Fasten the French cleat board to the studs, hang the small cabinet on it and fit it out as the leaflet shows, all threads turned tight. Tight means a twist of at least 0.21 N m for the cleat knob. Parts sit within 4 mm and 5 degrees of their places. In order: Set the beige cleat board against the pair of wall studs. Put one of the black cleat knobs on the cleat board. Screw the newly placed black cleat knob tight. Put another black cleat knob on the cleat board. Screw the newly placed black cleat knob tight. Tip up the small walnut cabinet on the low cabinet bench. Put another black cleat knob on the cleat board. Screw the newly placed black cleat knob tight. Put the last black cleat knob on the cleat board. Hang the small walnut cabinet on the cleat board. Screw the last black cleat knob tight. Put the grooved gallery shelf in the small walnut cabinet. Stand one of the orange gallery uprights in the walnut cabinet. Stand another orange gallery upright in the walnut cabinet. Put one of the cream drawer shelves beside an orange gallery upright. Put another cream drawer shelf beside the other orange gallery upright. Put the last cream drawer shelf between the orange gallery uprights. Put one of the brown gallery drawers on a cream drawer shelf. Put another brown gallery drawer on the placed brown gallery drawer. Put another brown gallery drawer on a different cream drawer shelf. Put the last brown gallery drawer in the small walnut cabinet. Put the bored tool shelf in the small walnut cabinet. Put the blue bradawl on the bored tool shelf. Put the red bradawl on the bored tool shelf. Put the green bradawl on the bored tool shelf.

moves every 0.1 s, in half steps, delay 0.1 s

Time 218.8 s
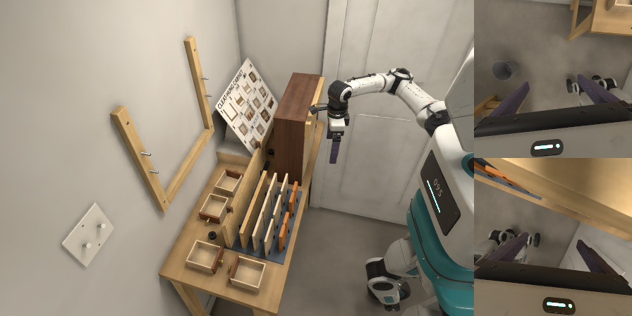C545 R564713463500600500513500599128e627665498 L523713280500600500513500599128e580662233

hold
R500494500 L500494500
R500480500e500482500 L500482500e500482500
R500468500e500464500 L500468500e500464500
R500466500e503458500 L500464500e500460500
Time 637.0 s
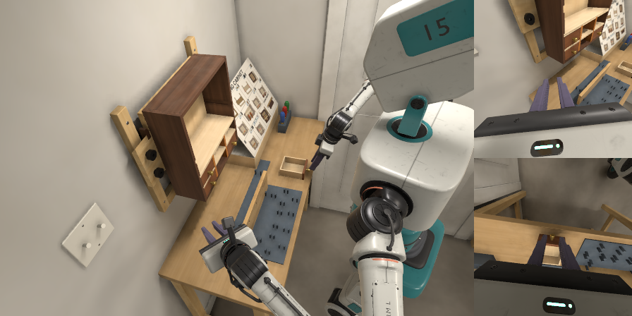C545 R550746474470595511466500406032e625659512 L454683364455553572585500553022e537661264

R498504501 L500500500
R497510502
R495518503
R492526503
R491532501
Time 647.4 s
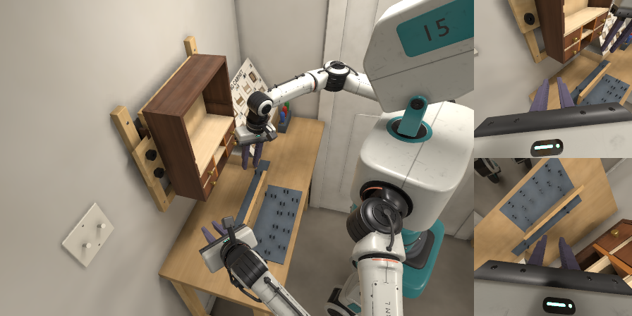C545 R483701435481598496407480468031e561639476 L453683364455553572585500553022e537661264

R499566467482546488500
R499564467482546488500
R502562467483546485500
R502558472484544484500
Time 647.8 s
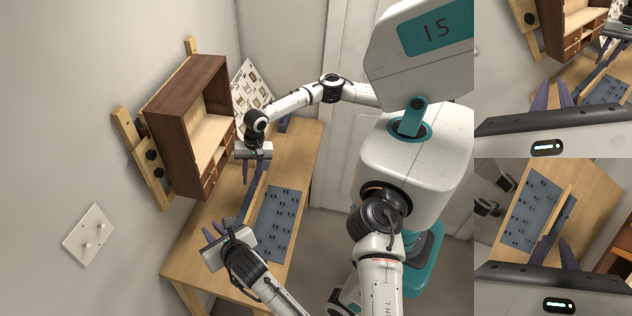C545 R483715428487598488401488505031e558648472 L454683364455553572585500553022e537661264

R504550473487538487500
R504538478489530491500
R503526486493520493500
R503514493498512497500
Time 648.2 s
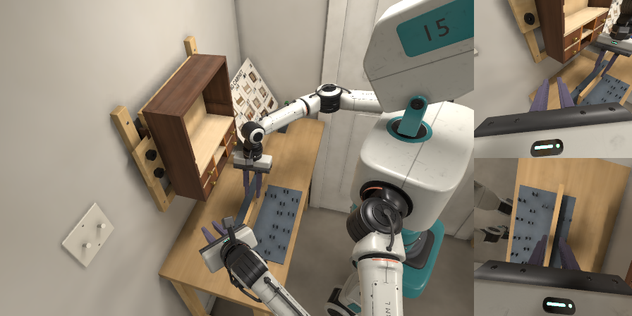C545 R484725423492598481405499531031e557656469 L454683364455553572585500553022e537661264

R501506497499504498500
R500500500
hold
hold
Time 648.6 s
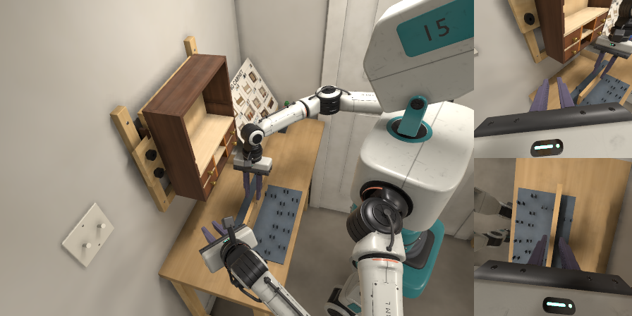C545 R484727422493598480406500534031e556657468 L454683364455553572585500553022e537661264

hold
R500506500
R500512500
R502520499
R502528499e499504498
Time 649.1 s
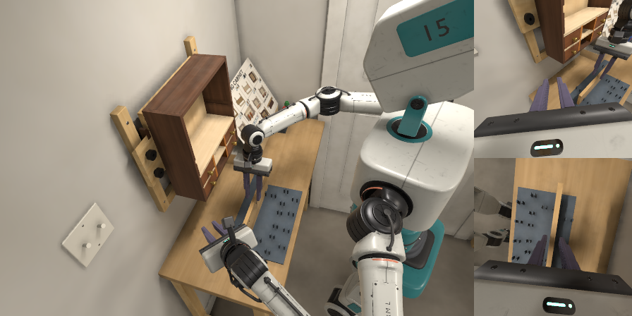C545 R484728422493598480406500534031e556658468 L454683364455553572585500553022e537661264

R500536500e501512497
R500540500e502520496
R501538497
R500532500
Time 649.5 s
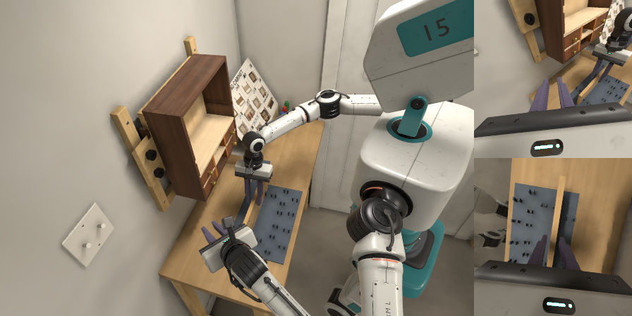C545 R484736422493598480406500534031e556661467 L454683364455553572585500553022e537661264

R500524500
R500516500500500500468
hold
hold
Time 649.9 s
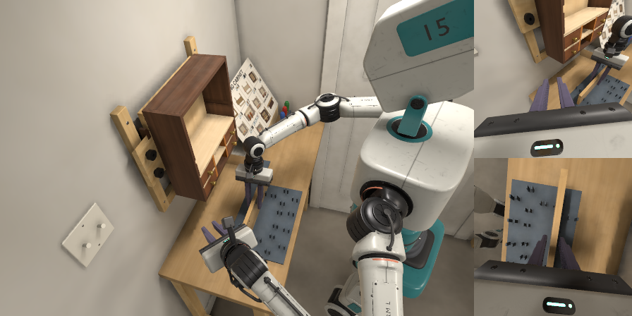C545 R484741422493598480406500534031e557664466 L454683364455553572585500553022e537661264

hold
hold
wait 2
R500494500
R500488500
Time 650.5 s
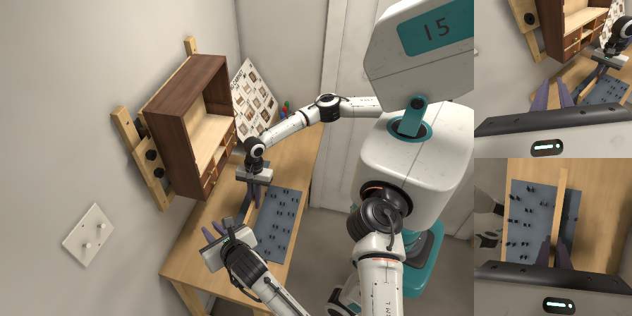C545 R484741422493598480406500534014e557664466 L454683364455553572585500553022e537661264

R500474500
R502464499501500502500
R504452502501498504500
R506444505502498506500
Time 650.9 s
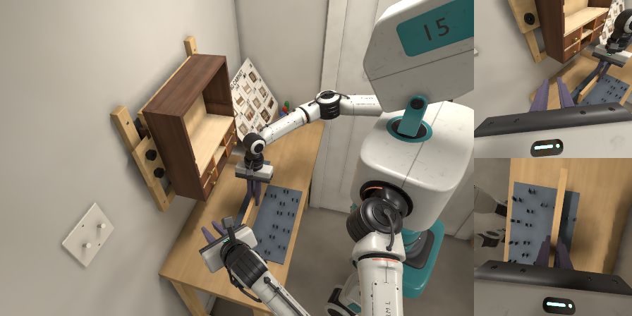C545 R484735422492598481406499534014e557662467 L453683364455553572585500553022e537661264

R515438514502494513500
R523434523505490521500e539456571
R532426536507488532500
R538420544510488539500
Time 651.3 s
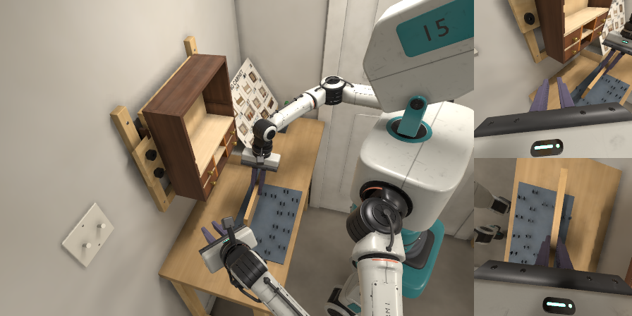C545 R488722426480597483405485529014e562654478 L453683364455553572585500553022e537661264

R536418553512488543500
R530418557512490543500
R518418555513492544500
R511418551514496546500
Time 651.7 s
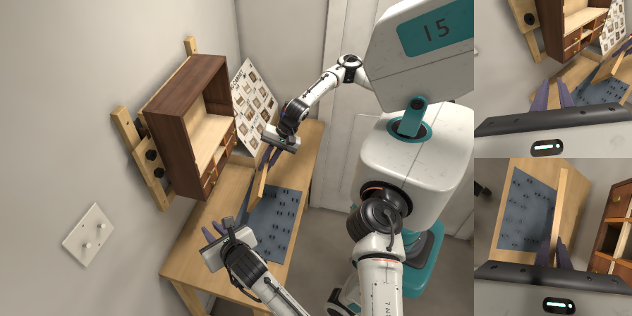C545 R495706436454588488412457520014e579646497 L454683364455553572585500553022e537661264

R501420543514500546500
R492422534514502546500
R484422519513502544500
R478422503512504545500
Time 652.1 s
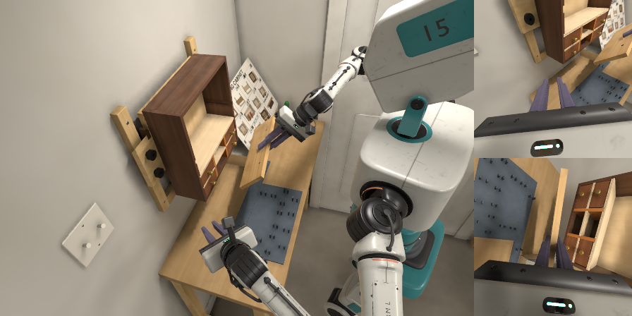C545 R495687446423564498436424512014e594644505 L454683364455553572585500553022e537661264

R472422488513508547500e485508496
R468422471511508548500
R465420456511508548500
R466422446513508547500
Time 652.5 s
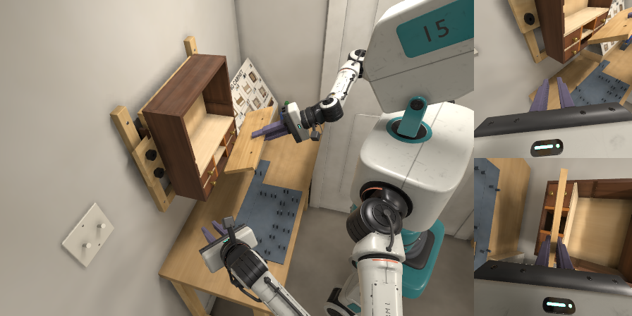C545 R490672444408538506462408508014e591646504 L454683364455553572585500553022e537661264

R467430445511506541500
R469442448508504536500
R475456464505504525500
R480472478504502517500
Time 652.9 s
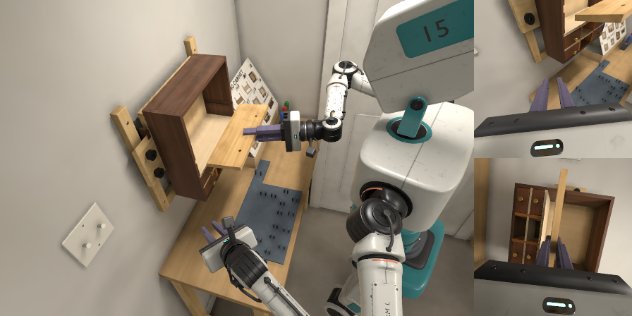C545 R482656431401505513495400501014e576650494 L453683364455553572585500553022e537661264

R484486491
R493496500
R497498502
hold
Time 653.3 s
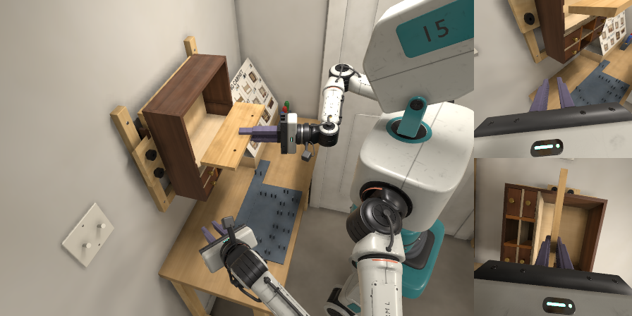C545 R479654429401501514499400500014e572651491 L453683364455553572585500553022e537661264

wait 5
R502498499
hold
hold
hold
R497498499
R494498499
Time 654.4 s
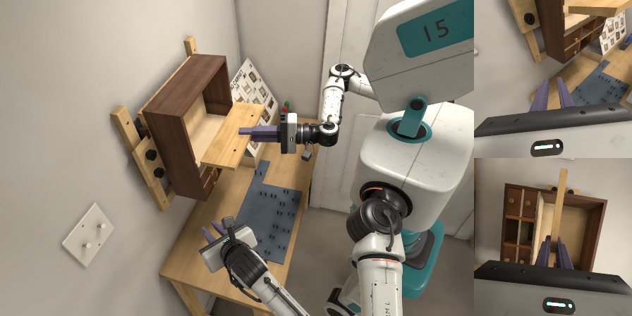C545 R479654429401501514499400500014e572651491 L453683364455553572585500553022e537661264

R491498501
R488498503
R486498505e498494497
R488498503
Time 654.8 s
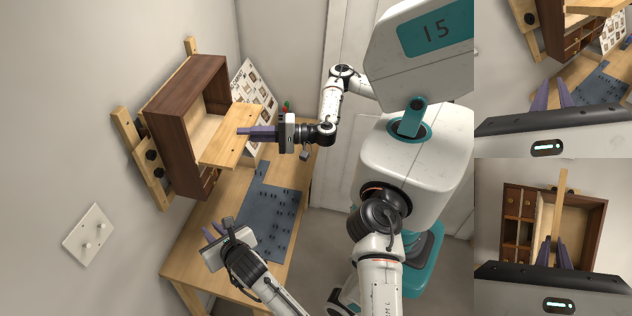C545 R477654430401501514499400500014e572651490 L453683364455553572585500553022e537661264

R489498502
R489498505
R485498506
R481498508
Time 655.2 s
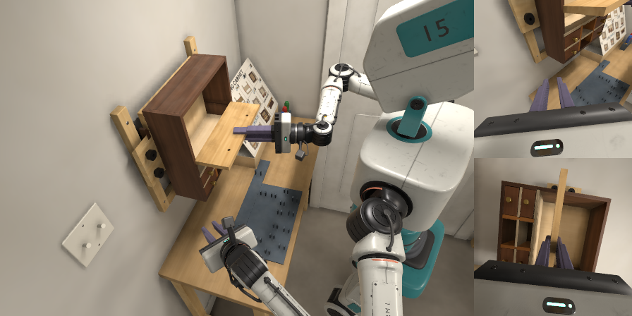C545 R474654430401501514499400500014e571650490 L453683364455553572585500553022e537661264

R475498510
R465498512499502503500
R459498514
R455498516501500502500e494496495
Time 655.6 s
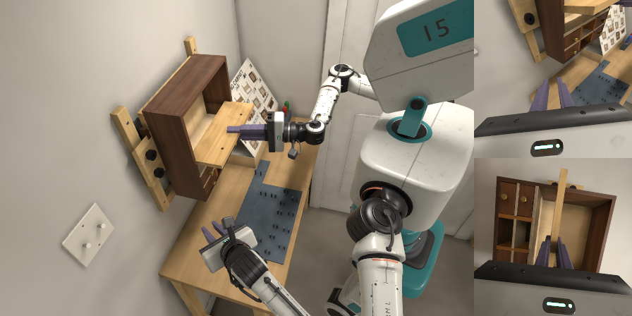C545 R468654433401501514500400500014e571650489 L454683364455553572585500553022e537661264

R455498519e494494495
R455498519e492498491
R457498515e492500491
R462498512e492500491
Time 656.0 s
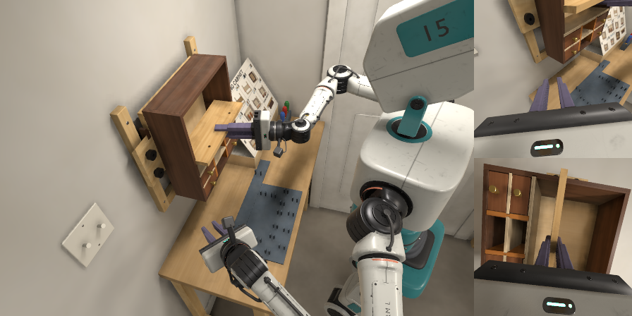C545 R458654437401500514500400500014e569650488 L453683364455553572585500553022e537661264

R471498510e493500493
R478498510
R483498507
R488498503
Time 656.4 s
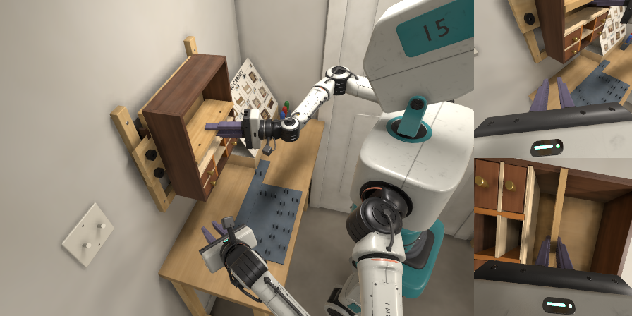C545 R451654439401500514500400500014e568650486 L453683364455553572585500553022e537661264

R494498502501500502500
hold
hold
hold
hold
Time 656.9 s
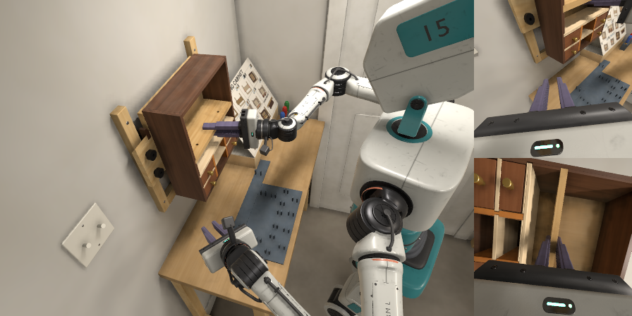C545 R449654439401500514500400500014e567650485 L454683364455553572585500553022e537661264

R498498501500500500516
hold
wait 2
R500504500
hold
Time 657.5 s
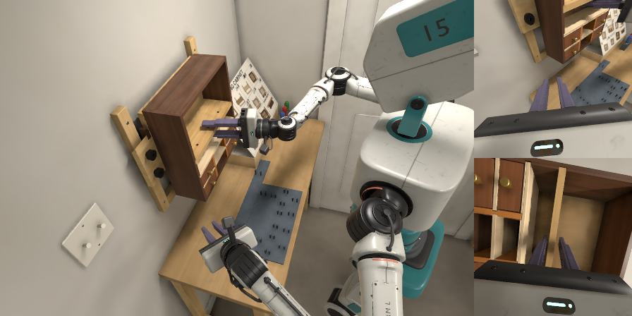C545 R449653440401500514500400500030e567650485 L454683364455553572585500553022e537661264

R504502499
R512502499
R522500497
R534500493
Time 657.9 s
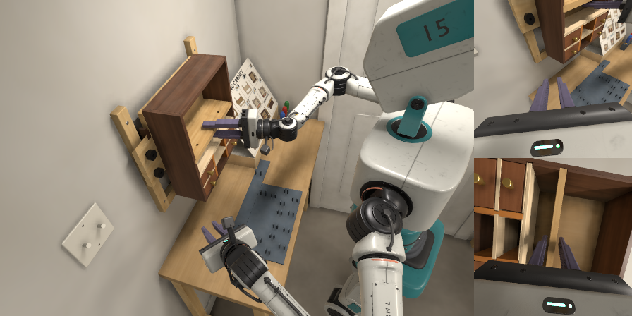C545 R450654440401500514500400500030e568650486 L453683364455553572585500553022e537661264

R545502496498502501500
R554506502496504501500
R555514513489508498500e519506521
R553524532479512497500e521516520 Le500500500
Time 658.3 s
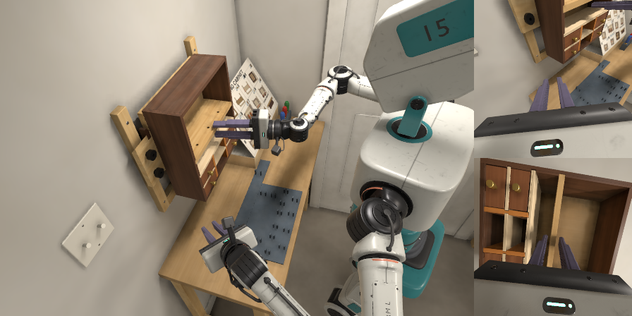C545 R460654439401500515500400501030e571652489 L454683364455553572585500553022e537661264

R548534549470520499508e524534520
R545544566463526499500e523544516
R542556575459530497500e525550515
R543556580457534498500e522546511
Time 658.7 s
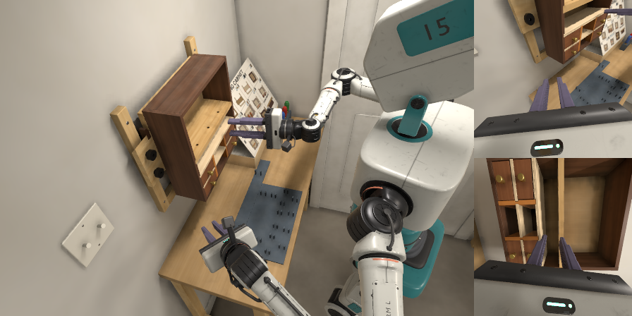C545 R471661449404506528500403522038e576658494 L454683364455553572585500553022e537661264

R544556582458536502500
R544558582459536504500
R542558583460538505500
R544558582464540508500e523542501
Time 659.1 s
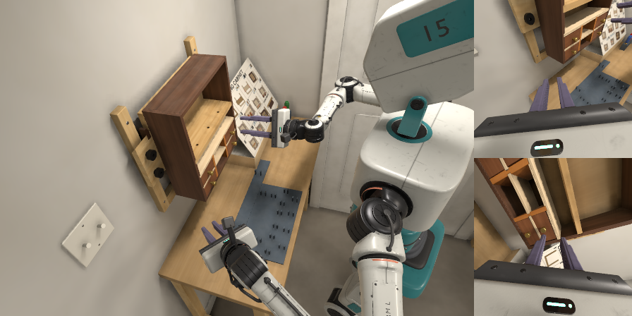C545 R479672464412516545508413548038e582669496 L454683364455553572585500553022e537661264

R543560580465540509500e524540500
R544560582466542511500e523540499
R544560582469542511500
R543558580472542512500
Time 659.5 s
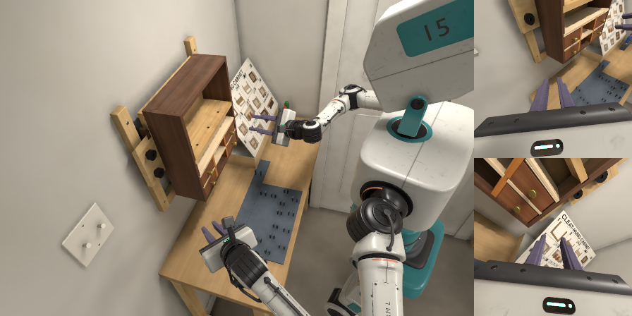C545 R490687484429528565534433566038e587678496 L454683364455553572585500553022e537661264

R544558579473544514500
R544560579474546515500
R544558579475546517500e516528491
R544558579479546519500e514522493
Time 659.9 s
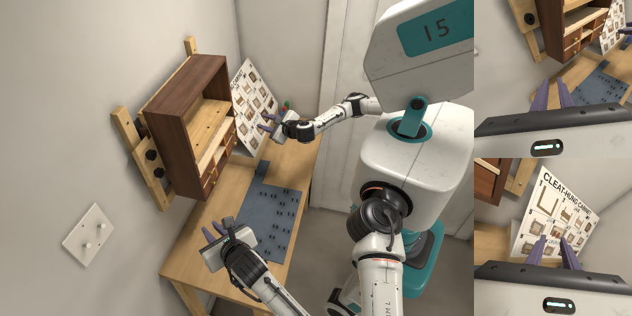C545 R499700502449536578561451562038e592687495 L454683364455553572585500553022e537661264

R544558579482546520500
R543558577485546520500
R544556574487548521500
R542556573489548520500
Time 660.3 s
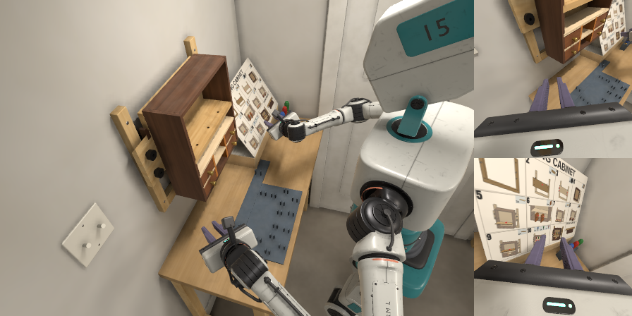C545 R509712519472542586586471542038e595692492 L454683364455553572585500553022e537661264

R541556574492548520500e491514484
R541556574494548523500e487510485
R539552568496546522500e484508484
R535544558498540518500e481504484
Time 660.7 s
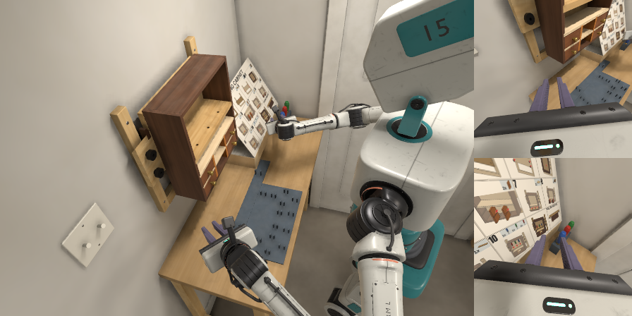C545 R518725535498546589599488508038e593696488 L454683364455553572585500553022e537661264

R526532545500530514500
R516522530502520511500
R507512517502510506500
R502504506
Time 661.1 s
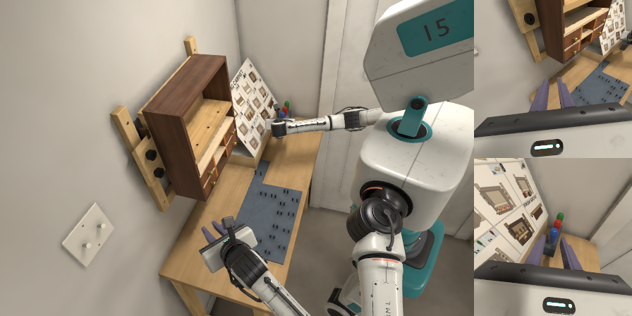C545 R524732545514547587599498485038e589696485 L454683364455553572585500553022e537661264

hold
R500500500500500500500
hold
hold
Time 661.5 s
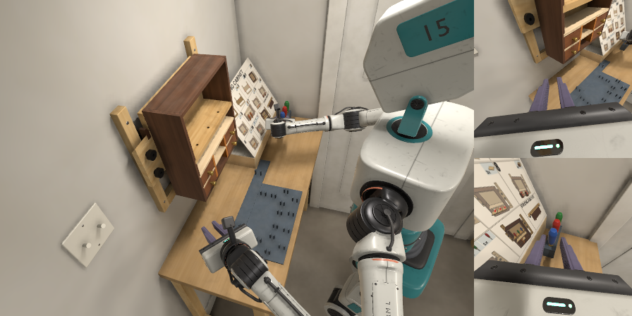C545 R525733547515547587598500483038e589696485 L454683364455553572585500553022e537661264

hold
R501502504
R501504509
R504508517
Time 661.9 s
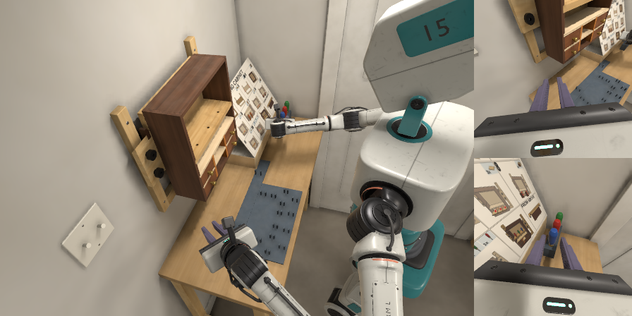C545 R525734547515547587598500483038e589696485 L454683364455553572585500553022e537661264

R504512524
R503514529
R504516531
R503516529
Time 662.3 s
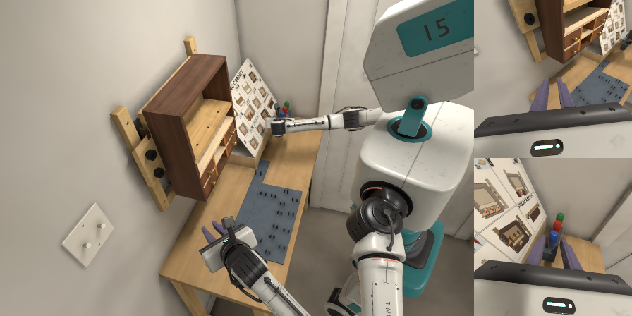C545 R525736553516547587598500482038e589696485 L454683364455553572585500553022e537661264

R504514527
R502508518
R501506512500500500462
hold
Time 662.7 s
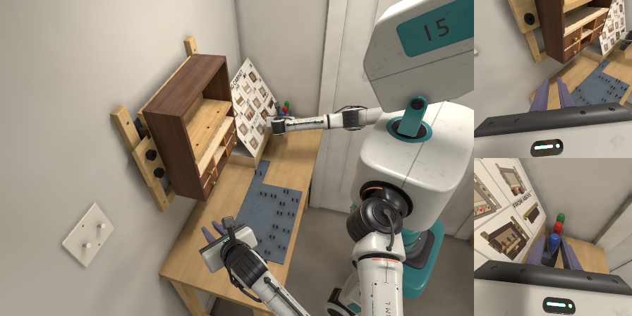C545 R526739557515547587598500483038e589695486 L454683364455553572585500553022e537661264

hold
hold
hold
hold
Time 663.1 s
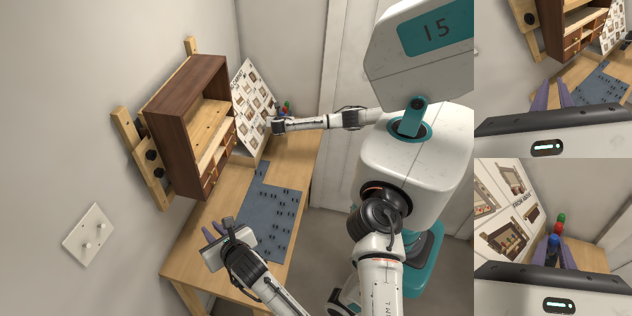C545 R526739558515547587598500482025e588695485 L454683364455553572585500553022e537661264

hold
R503494501
R502488499
R502478499
R500468500
R501460502
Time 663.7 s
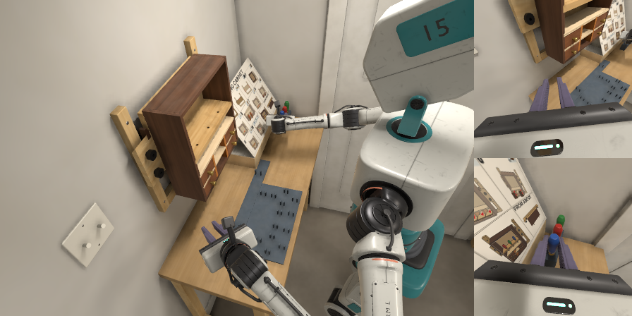C545 R526737558515547587598500483025e589695486 L453683364455553572585500553022e537661264

R500456500
R502454499e507484517
R498454497498498501500
R489452488497492502500
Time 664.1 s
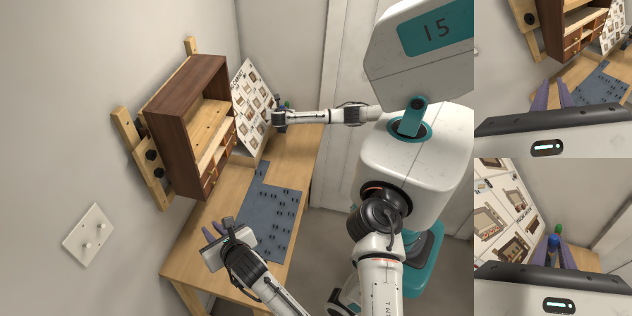C545 R526728558515547587598500483025e590692489 L454683364455553572585500553022e537661264

R480450475493484505500
R468448457490474507500
R459446443490466510500
R452444433486460512500e528492520
